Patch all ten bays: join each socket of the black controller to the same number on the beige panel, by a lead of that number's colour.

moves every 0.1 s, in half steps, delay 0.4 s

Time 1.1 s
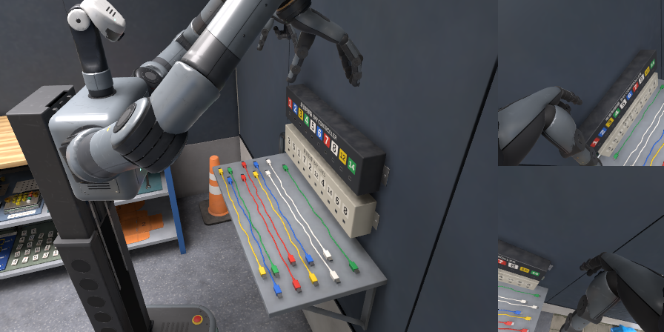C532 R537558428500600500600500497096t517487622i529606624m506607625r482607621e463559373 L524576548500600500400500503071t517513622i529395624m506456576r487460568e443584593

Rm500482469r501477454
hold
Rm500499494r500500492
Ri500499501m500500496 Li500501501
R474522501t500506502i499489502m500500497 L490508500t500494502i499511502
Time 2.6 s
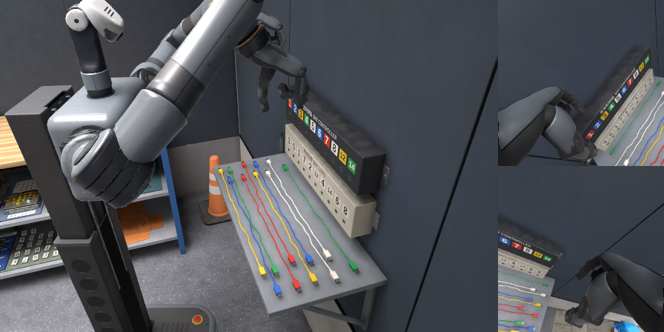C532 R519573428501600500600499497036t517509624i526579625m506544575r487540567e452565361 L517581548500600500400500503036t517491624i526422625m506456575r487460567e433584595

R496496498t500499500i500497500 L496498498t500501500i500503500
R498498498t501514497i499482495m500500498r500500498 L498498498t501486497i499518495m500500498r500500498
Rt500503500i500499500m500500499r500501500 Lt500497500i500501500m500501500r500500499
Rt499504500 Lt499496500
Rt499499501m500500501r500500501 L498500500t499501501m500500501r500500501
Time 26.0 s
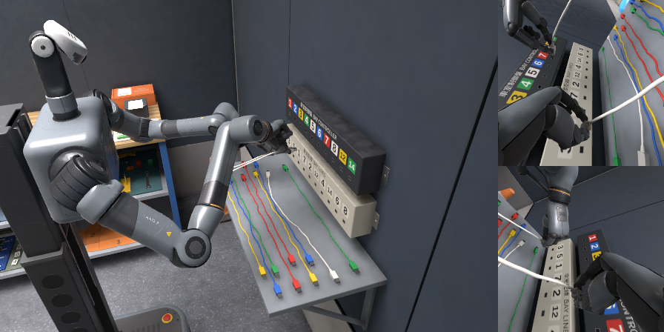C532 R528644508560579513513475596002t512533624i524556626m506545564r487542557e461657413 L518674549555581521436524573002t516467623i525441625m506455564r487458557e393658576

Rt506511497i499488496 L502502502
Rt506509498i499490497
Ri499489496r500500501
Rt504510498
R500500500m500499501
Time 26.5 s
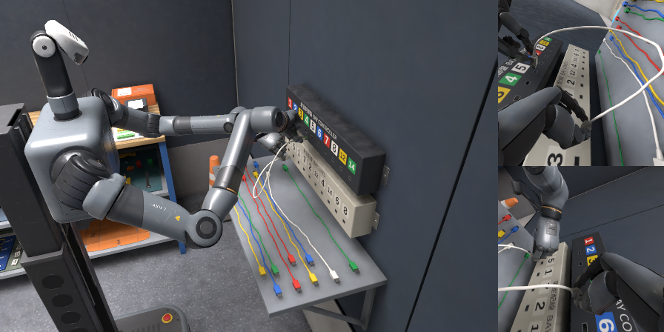C532 R538641516558579518506474596002t512533624i524557626m506545564r486542557e467650419 L528680550557581516442525577002t517467624i525441625m506455564r486457557e401655575

L498498500
Lt503484495
hold
hold
hold
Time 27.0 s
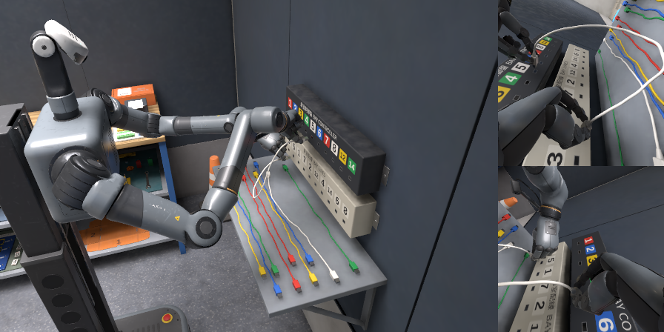C532 R538641515558579518506474596003t514532624i524557626m506545564r486543557e466650419 L528681551557581516442525577002t517467624i525441625m506455564r486457557e401655575

hold
hold
hold
hold
hold
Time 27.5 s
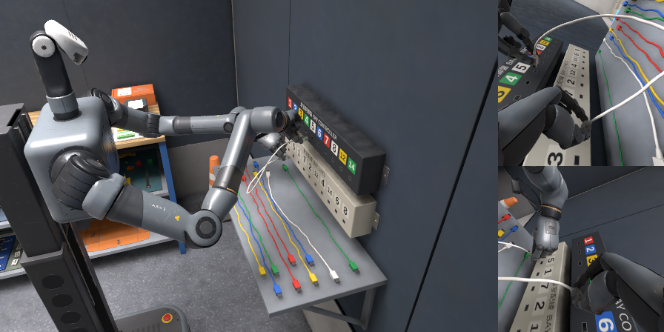C532 R538641516558579518506474596003t514531624i524557626m506544565r486543557e466650419 L528681551557581516442525577002t517467624i525441625m506455564r486457557e401655575

Rt502511497
hold
hold
hold
R508500504492496502500 L506498502502510500500
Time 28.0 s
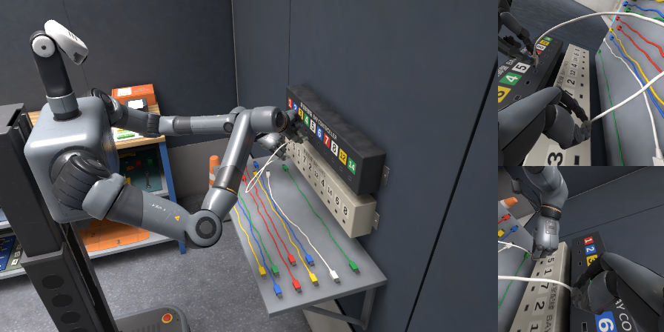C532 R538641516558579518506474596003t514531624i524557626m506544565r486543557e466650419 L528680551557581516442525577002t517467624i525441625m506455564r486457557e401655575

R516500509486494501500 L512494505502518500500
R518498509490496502500t504511497 L514494507
R514500507 L512500505500504502500
R510500504t504510498 L510500502
R508500500 L508498502
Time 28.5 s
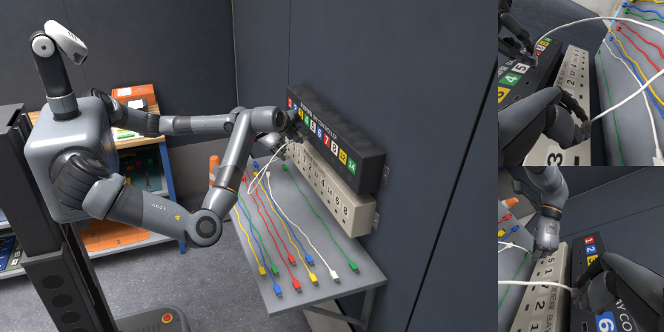C532 R539641516558580517505476597002t513532624i524557626m506544565r486543557e467649420 L528680550557581515444525579002t517467624i525441625m506455564r486457557e402654575

R506500496 L504498504
L500500506
R500500502 L502500500
R500500510t503511497i499490497 L504500490
R502500506 L506500494
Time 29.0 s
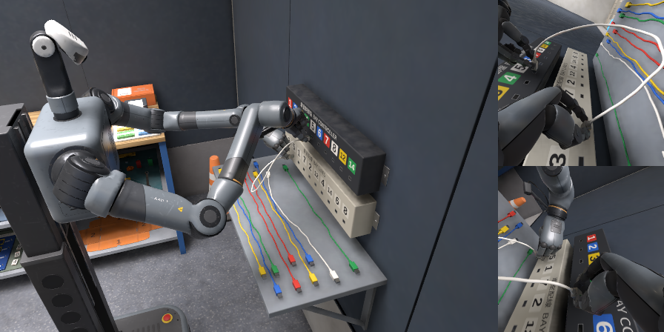C532 R542641517557581514503481598003t513532624i524557626m506544565r486543557e470645422 L531680552557581512448524582002t517467624i525441625m506455564r486457557e405651576

R506500500 L504500502
Rt502512497i499488496
R504502498t503514497i499486495m500501499 L502502504
R504502498t503515496i499485494
Rt503517495i499484493r500500499
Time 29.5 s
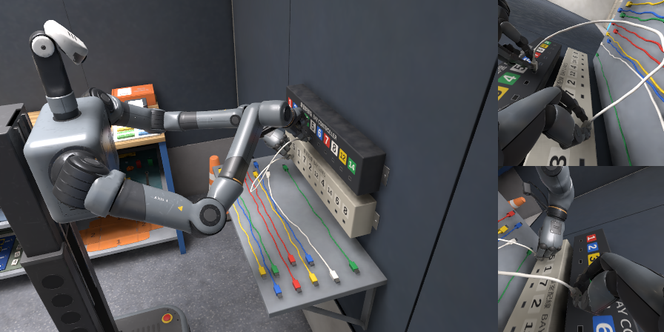C532 R543641518557581514503481598003t514532624i524557626m506544565r486543557e470644423 L532680551557581512448524582002t518467624i525441625m506455564r486457557e406651575

Rt503518494i498483492
Rt504519494i499482493
hold
Rt504521493i498480491 L504502502t503482494i499519492
R510502502t505525491i498476488 L510504502t503478492i498522490
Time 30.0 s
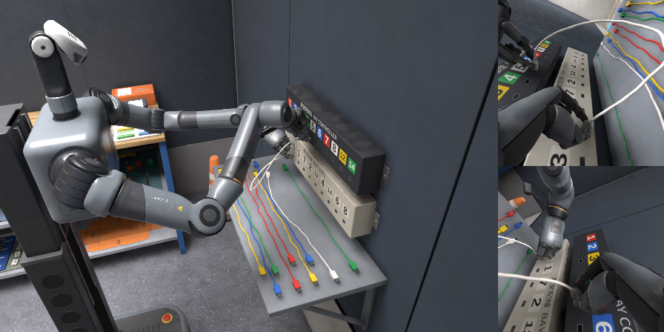C532 R543641518557581514503480598003t513532624i524556626m506545564r486543557e470644423 L532680552557581512448524582002t517467624i525441625m506455564r486457557e406651575

R514504503 L514504505i498523490
R518506503 L516504507
R522508503i498477489 L518506507
R522508503 L520506507
R522508503 L520506507
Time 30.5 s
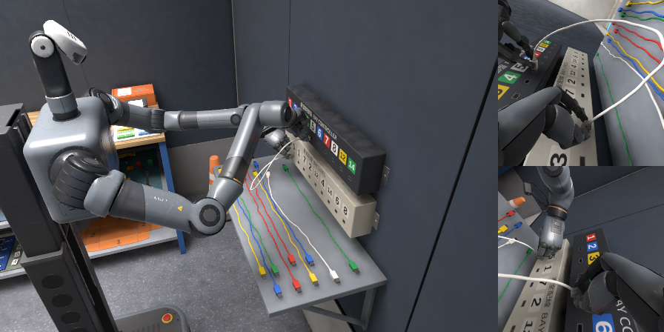C532 R543641518557581514503480598002t512532624i524556626m506545564r486543556e470644423 L532680552557581512448524582002t517467624i525441625m506455564r486457557e407651575

R522508505 L520508507
hold
hold
L518508509
R518508503
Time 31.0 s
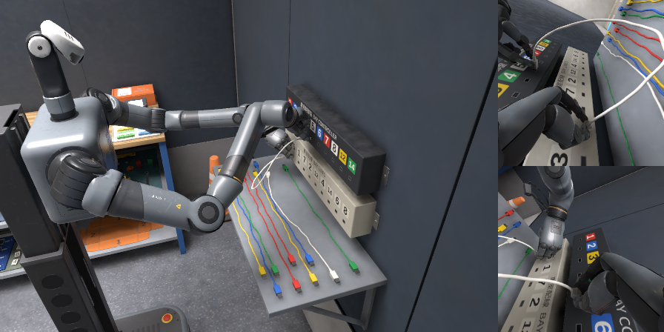C532 R544641518557581515503480598002t512532624i524555625m506545564r486543556e470643424 L533680552557581512449524582002t516467624i524442625m506455564r486457557e409650574

R506506498 L512506505
R492504496 L506504502
R486502495 L502502502
R480498495t507526491 L498500502
R476496495 L498498502
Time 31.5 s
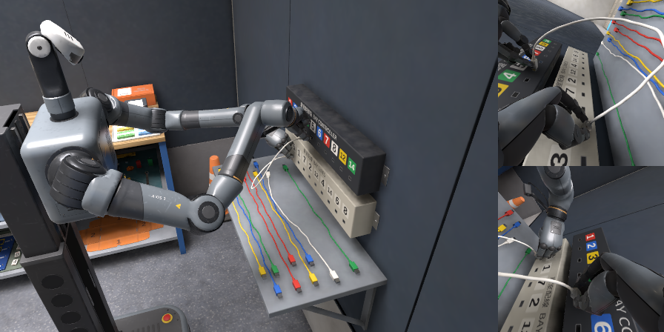C532 R544641518557581514503480598002t512532624i524555625m506545564r486543556e470643424 L534680552557581512449524582002t516467624i524443625m506455564r486457557e409650574

R474496495
R484498495t510521493i498480491 Lt506477492i498521490
Rt511514497i499486495m500500499
Rt511511498i499488496
Ri499487495
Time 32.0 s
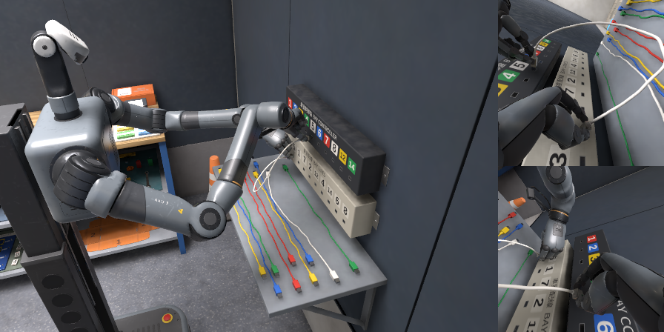C532 R540641517557581515503480598000t508535623i524555625m506545564r486543556e469646421 L533680552557581512449524582002t515467624i524442625m506455564r486457557e407650575

L500500500
hold
hold
hold
hold
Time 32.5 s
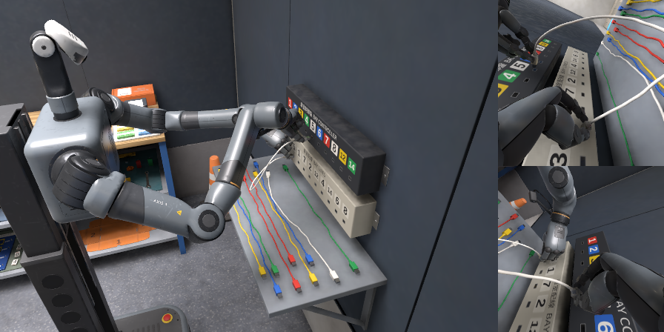C532 R539641516557581514503480598002t512533624i524557626m506545563r486543556e469646421 L533680552557581512448524582002t516467624i524442625m506455564r486457557e407650575

hold
R506500502500496502500
R514500507500492504500
R514498507
R512500505
R510500502
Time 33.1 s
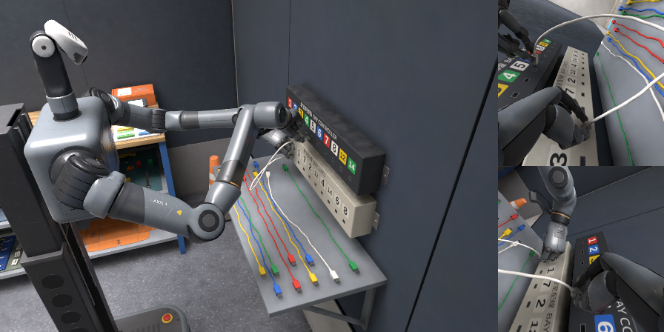C532 R539641516557581514503480598002t513533624i524557626m506545563r486543556e469646421 L533680552557581512448524582002t516467624i524442625m506455564r486457557e407650575

R508500500
R506500496 Lt507477492
Rt505516495i498484494m500500501
R504502502t505518494i498482492
R502502508t506520493i498480491
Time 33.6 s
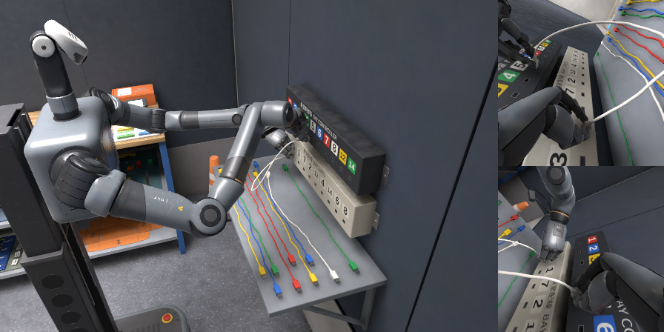C532 R542642518555582516500481598002t513532624i524557626m506545563r486543556e470644422 L533680552557581512448524582002t516467624i524442625m506455564r486457557e407650575

R504502506t506522492i498478490
R506502500t507525491i498477489
Rt507526491i498476489
hold
hold
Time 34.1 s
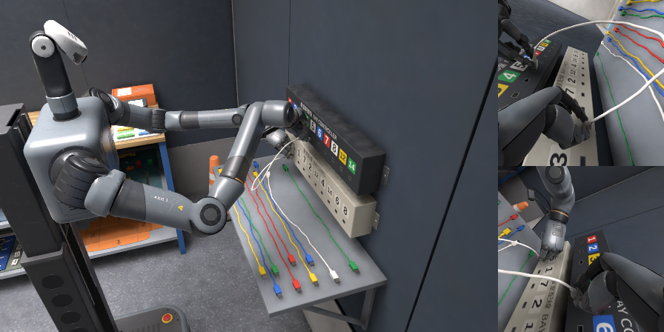C532 R543641518555582516500481598002t513532624i524556626m506545564r486543556e470643423 L533680552557581512448524582002t516467624i524442625m506455564r486457557e407650575

hold
hold
R508502502 L502502502
R514504503 L506502502
R518504503 L508502504
R520506503 L512504505
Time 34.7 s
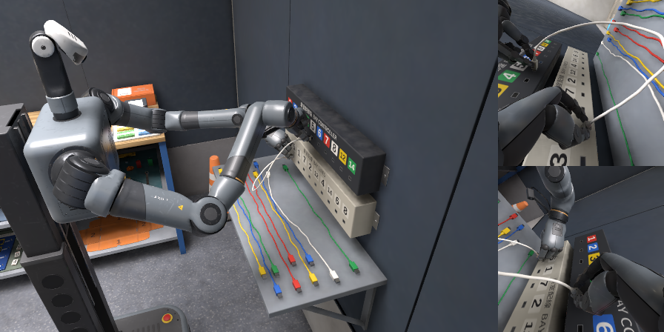C532 R543642518555582516500481598002t512533623i524556626m506545564r486543556e470643423 L533680552557581512448524582002t516467624i524442625m506455564r486457557e407650575

R522508505 L516506507
R524508505 L518506507
hold
L516508509
hold
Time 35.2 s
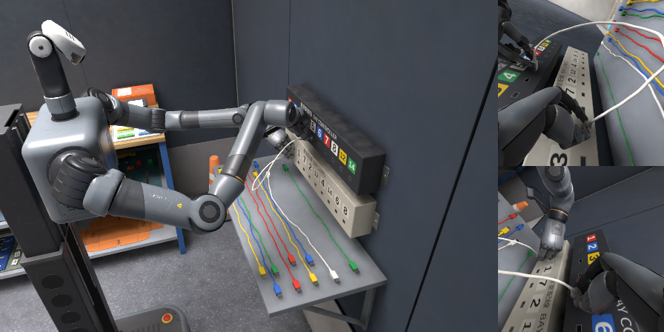C532 R544641518555582516500481598002t513533624i524556626m506545564r486543556e471642424 L534680552557581512449524582002t517467624i524442625m506455564r486457557e408650574

hold
R510506502t506520494i499482492 L510504504t504482494i499516493
R504504502t502507499i499494498 L504502502t501494498i499506498
R500502500t500499500i500501500 L500502500t500501500i500499500
R494502498t500499500 L494502500t500501500i500499500
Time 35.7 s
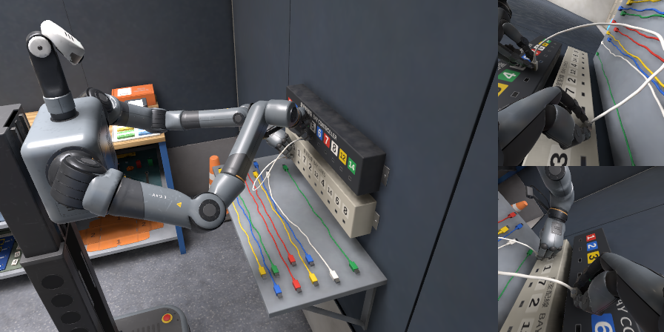C532 R545641518555582516500481598002t512532624i524556626m506545564r486543556e471641424 L534680552557581512449524582002t517467624i524442625m506455564r486457557e409650574

R486504495500502506500t500499500i500502500 L486502497500498508500t501501500i500498500
R482504493499506512500t501498500i500502500 L480504493497496514500t501502500i500498500
R484502493499506512500t502495499i501506499m500500502r500499502 L482504491497496514500t501505500i501495500m500500502r500501501
R488502495500504508500t503493500i501510499m500499505r500499505 L488504493500496510500t500505500i501494500m500501505r500501505
Rt503496500i501507499m500500506r500497506 L494502496500498506500m500502507r500503507
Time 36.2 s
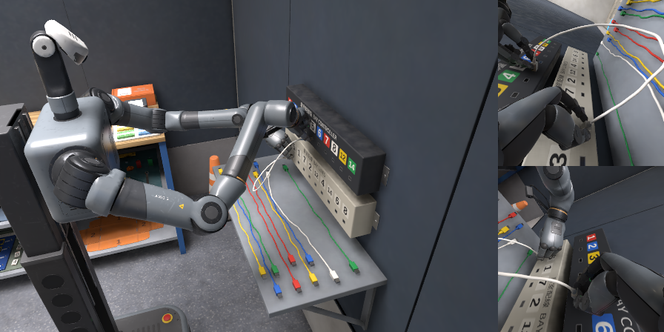C532 R544642518555582516501481598005t512530624i524558626m506545564r486543556e471643423 L533680552557581512448524582005t517469624i525440625m506455564r486457557e407650575

Rt503499500m500500506r500498506 Lt499501500m500501507r500502507
R500500500t502501500m500500505r500499505 Lm500500506r500501505
Rm500499504r500500504
Rm500499503
Lr500500501
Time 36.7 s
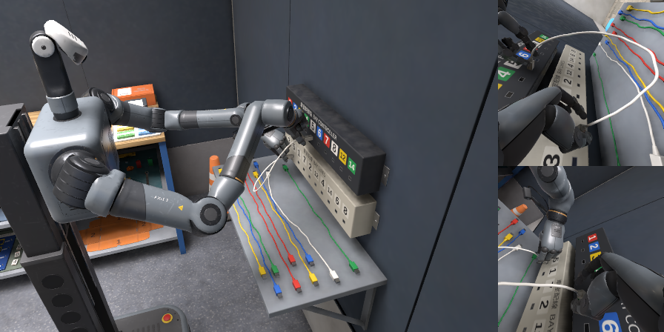C532 R541643517549586514506481598015t515524624i525567625m506545569r487540562e470643423 L529682551548587513444520580013t517475624i525434625m506457570r487460563e407650576

Rm500500501
Rt500506500i499496500 Lt500493500i499506500
L500500500
Rt500505500i499495500 Li499506500
Rt500505500i499495500 Lt500494500i499506500
Rt500505500i499495500 Lt500495500i499506500
Rt500505500i499495500 Lt500494500i499507500
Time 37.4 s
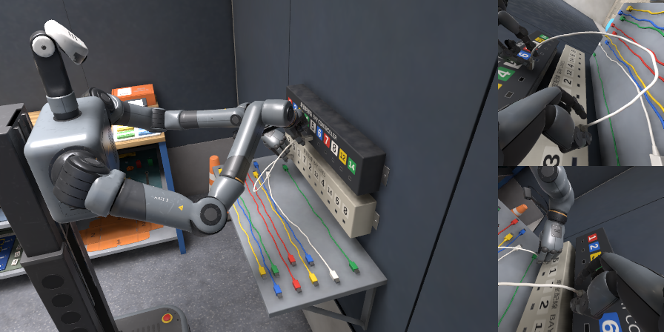C532 R541643517549586514506481598012t516526624i525566625m506544575r487540566e470643423 L529682551548587513444520580011t517473624i525434625m506456574r487460567e407650576

Rt500505500i499495500 L500500500t500494499i499507499
Ri499495500 Lt500498499
Rt500500499i499494500 Lt501492498i499508497r500500499
Lt502487496i499513495m500500497r500500497
Rt501508498i500494497 Lt502484495i499515494
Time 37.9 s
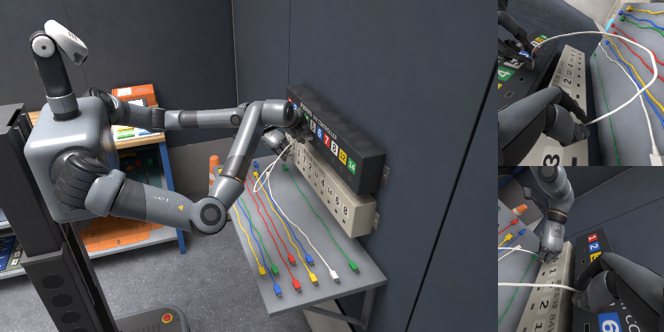C532 R541643517549586514506481598000t516535624i525559625m506544575r487540566e470643423 L529682551548587513444520580000t517464624i524444626m506456574r487460567e407650576

Rt501514497i499490495m500500497r500500497 Lm500500497r500500497
Rt502517495i499487493 Lm500500497r500500497
Rt502516495i499487494m500500497r500500497 Lt502484495m500500497r500500497
Rm500500497r500500497 Lm500500497r500500497
Rm500500497r500500497
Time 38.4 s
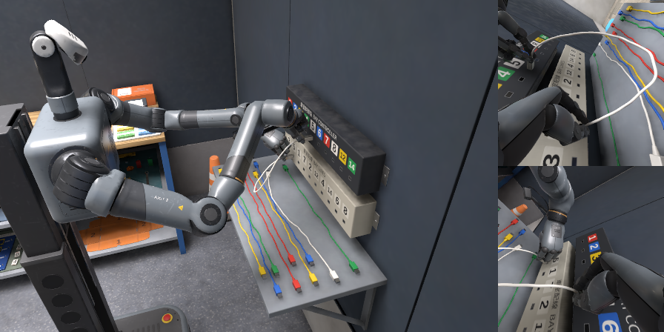C532 R541643517549586514506481598000t516535624i524553626m506544575r487540566e470643423 L529682551548587512444520580000t517463624i524446625m506456572r487460564e407650576

Rm500500497r500500497 Li499515494m500500497r500499497
hold
R502496502m500500497r500501497 L504498502
R504494502 L506496502m500499498r500499499
R510494504 L512498505
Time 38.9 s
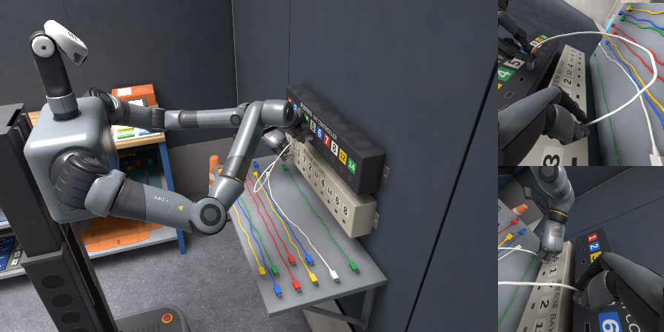C532 R541643517549586514506481598000t516538624i524553625m506544569r487540561e470643423 L529682551548587513444520580000t517463624i524446626m506456567r487460559e407650576

R514496505500500500500m500500497r500501499 L520500507
R518498507 L528502509i499515494m500500499r500499499
R524498509 L533504514
R528498509m500501499r500501499 L533506514
R530500507 L535506514
R528504507 L533508516
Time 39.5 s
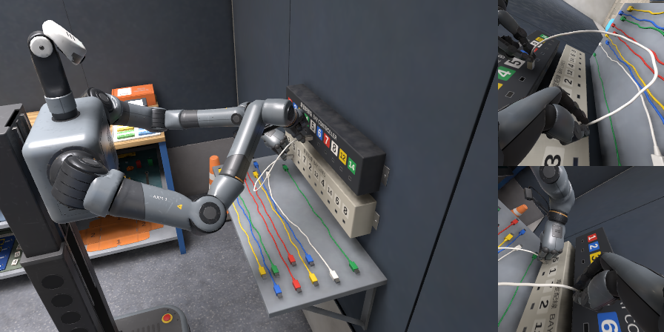C532 R541642517549586513506482598000t516537624i524553625m506544565r487541558e470643424 L530681551548587512444520580000t517463624i524447625m506455564r487458557e408649575

R528506507 L533508518
R528508507 L533510518
R528510507 L533514518
hold
R530508505 L533512518
